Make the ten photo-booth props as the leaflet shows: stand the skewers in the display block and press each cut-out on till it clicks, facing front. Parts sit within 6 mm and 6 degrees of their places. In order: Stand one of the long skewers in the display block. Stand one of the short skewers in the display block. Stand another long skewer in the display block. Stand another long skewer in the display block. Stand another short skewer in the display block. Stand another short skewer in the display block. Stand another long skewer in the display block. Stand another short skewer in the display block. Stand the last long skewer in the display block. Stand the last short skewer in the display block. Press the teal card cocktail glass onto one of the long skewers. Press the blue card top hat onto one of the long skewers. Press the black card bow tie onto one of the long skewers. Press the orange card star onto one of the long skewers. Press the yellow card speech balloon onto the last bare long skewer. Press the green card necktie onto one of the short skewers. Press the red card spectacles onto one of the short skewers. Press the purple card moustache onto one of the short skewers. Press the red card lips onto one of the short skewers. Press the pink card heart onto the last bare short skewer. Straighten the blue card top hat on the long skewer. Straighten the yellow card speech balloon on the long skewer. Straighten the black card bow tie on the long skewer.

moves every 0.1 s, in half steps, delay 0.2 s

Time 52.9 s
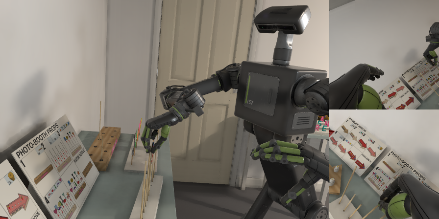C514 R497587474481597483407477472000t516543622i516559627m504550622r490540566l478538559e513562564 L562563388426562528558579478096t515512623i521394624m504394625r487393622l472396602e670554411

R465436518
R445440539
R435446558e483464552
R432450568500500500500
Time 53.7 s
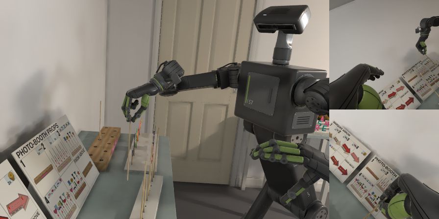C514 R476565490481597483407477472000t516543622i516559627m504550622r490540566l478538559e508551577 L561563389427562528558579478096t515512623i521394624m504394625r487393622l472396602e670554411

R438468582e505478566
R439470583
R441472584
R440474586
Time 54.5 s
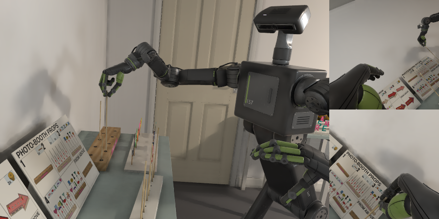C514 R449553525481597483407477472000t516543622i516559627m504550622r490540566l478538559e511544603 L562563389426562528558579478096t515512623i521394624m504394625r487393622l472396602e670554411

R445490591e515488535
R446496591
R450504593
R455514592
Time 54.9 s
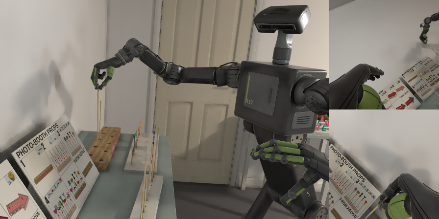C514 R437551542481597483407477472000t516543622i516559627m504550622r490540566l478538559e514542611 L562563389426562528558579478096t515512623i521394624m504394625r487393622l472396602e670554411

R466528584
R480542571
R492542548
R502534526
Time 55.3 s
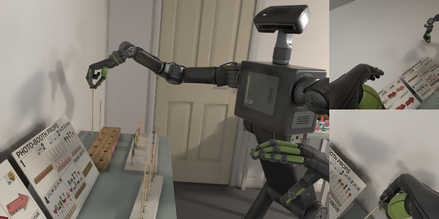C514 R427555563481597483407477472000t516543622i516559627m504550622r490540566l478538559e517542617 L561563389426562528558579478096t515512623i521394624m504394625r487393622l472396602e670554411

R504520509
hold
hold
hold
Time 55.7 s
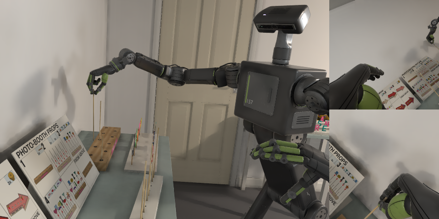C514 R426562568481597483407477472000t516543622i516559627m504550622r490540566l478538559e520545621 L562563389426562528558579478096t515512623i521394624m504394625r487393622l472396602e670554411

hold
hold
hold
R503496499
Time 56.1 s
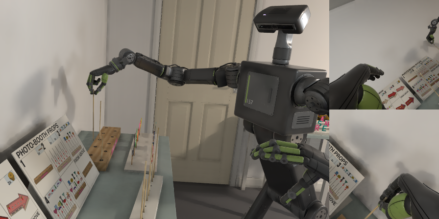C514 R426562568481597483407477472000t516543622i516559627m504550622r490540566l478538559e520545621 L561563389426562528558579478096t515512623i521394624m504394625r487393622l472396602e670554411

hold
hold
hold
R498516499498500499500
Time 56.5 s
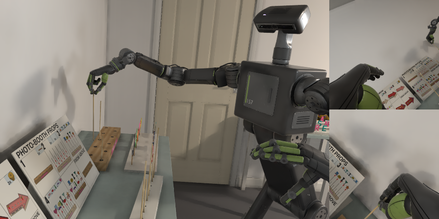C514 R426562568481597483407477472000t516543622i516559627m504550622r490540566l478538559e520545621 L561563389426562528558579478096t515512623i521394624m504394625r487393622l472396602e670554411

R496534495497500501500
R496544495497500501500
R496546495497500501500
R498540499
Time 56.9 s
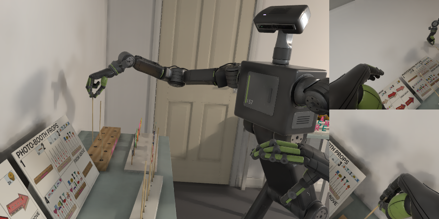C514 R426567567481596482407476472000t516543622i516559627m504550622r490540566l478538559e520546621 L562563389426562528558579478096t515512623i521394624m504394625r487393622l472396602e670554411

R500530500499500502500
R502516501
hold
hold
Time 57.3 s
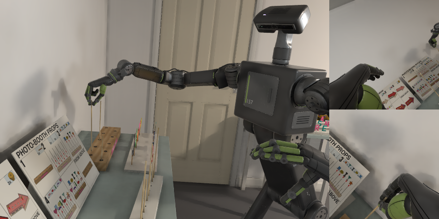C514 R425575566480596481407476473000t516543622i516559627m504550622r490540566l478538559e521550621 L561563389426562528558579478096t515512623i521394624m504394625r487393622l472396602e670554411

hold
R504506502
R504516500
R503522499e502504501
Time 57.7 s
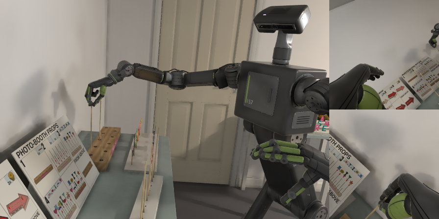C514 R425575566480596481407475473000t516543622i516559627m504550622r490540566l478538559e521550621 L562563389426562528558579478096t515512623i521394624m504394625r487393622l472396602e670554411

R502524501e500504500
R503526504e500506500
R504526502e502506501
R502522501
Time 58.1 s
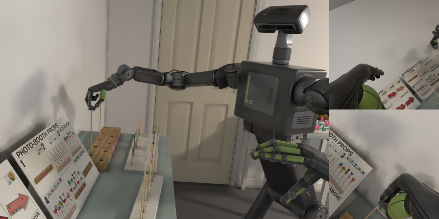C514 R425581566480596481407475473000t516543622i516559627m504550622r490540566l478538559e522551621 L561563389426562528558579478096t515512623i521394624m504394625r487393622l472396602e670554411

R502518501
R502510501
hold
R502498501
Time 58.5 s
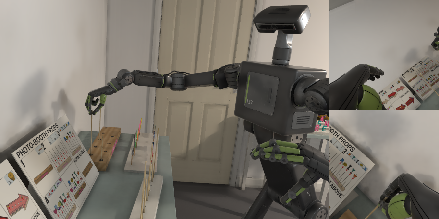C514 R425586566480596481407476473000t516543622i516559627m504550622r490540566l478538559e523552622 L561563389426562528558579478096t515512623i521394624m504394625r487393622l472396602e670554411

hold
Rt500496501i500501500m500501500
Ri500501500
Rt501496501i500499500
Rt500496500i500499500
Rt499496501
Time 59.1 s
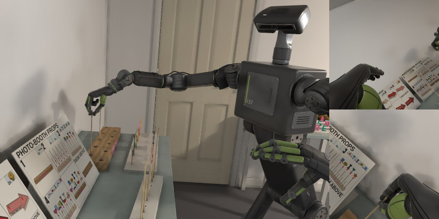C514 R425586566480596481407475473000t516542623i516559627m504550622r490540566l478538559e523553622 L562563389426562528558579478096t515512623i521394624m504394625r487393622l472396602e670554411

Rt498495501
Rt499497501
hold
hold
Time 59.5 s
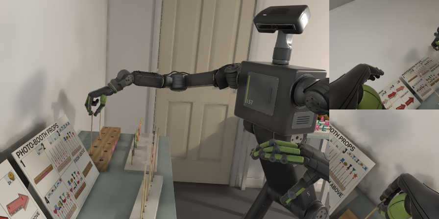C514 R425586566480596481407475473005t515535624i516558627m504550622r490540566l478538559e523553622 L561563389426562528558579478096t515512623i521394624m504394625r487393622l472396602e670554411

hold
R501480503
R503462499
R513452489
R526452473500498500500
R544464451500494500500
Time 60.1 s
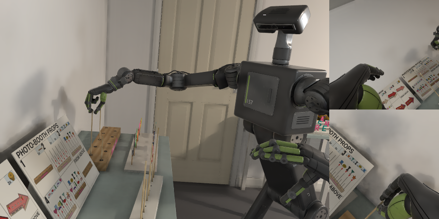C514 R425582566480596481407475473005t515534624i516558627m504550622r490540566l478538559e522551622 L561563389426562528558579478096t515512623i521394624m504394625r487393622l472396602e670554411

R559478432500492500500
R566488424501492498500
R567490422501494498500
R569492422500494500500
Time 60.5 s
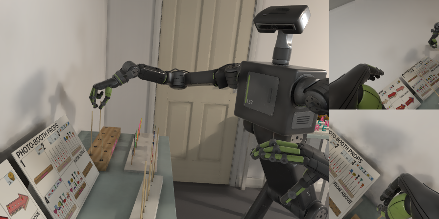C514 R434575555480596480408475470005t515534624i516558627m504550622r490540566l478538559e523550622 L562563389426562528558579478096t515512623i521394624m504394625r487393622l472396602e670554411

R568492423500492500500e489502483
R566492424501492498500
R567492422501492498500
R568494423500492500500
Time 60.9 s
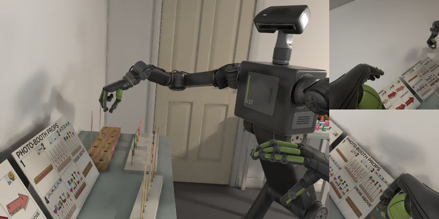C514 R447573540481596480409475466005t515534624i516558627m504550622r490540566l478538559e521551620 L562563389427562528558579478096t515512623i521394624m504394625r487393622l472396602e670554411

R568492425500492500500
R566492424501492498500
R566494424501492498500
R566494424500494500500e479506441
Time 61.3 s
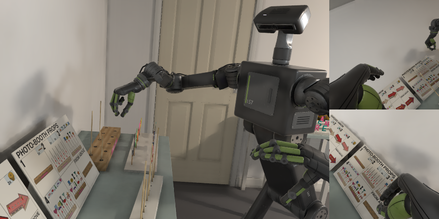C514 R464572521483596480412476460005t515534624i516558627m504550622r490540566l478538559e517554611 L562563388426562528558579478096t515512623i521394624m504394625r487393622l472396602e670554411

R568494425500494500500e479504437
R568496425500492500500e482506431
R568496425500492500500
R562494431500494500500
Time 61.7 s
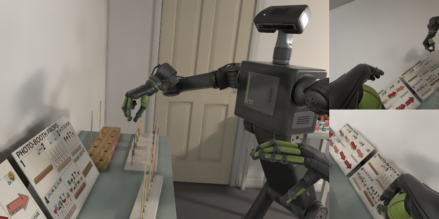C514 R478571503484597479414476455005t515534624i516558627m504550622r490540566l478538559e512556598 L562563388426562528558579478096t515512623i521394624m504394625r487393622l472396602e670554411

R553496440500494500500
R539496457
R526496473500496500500
R513496489
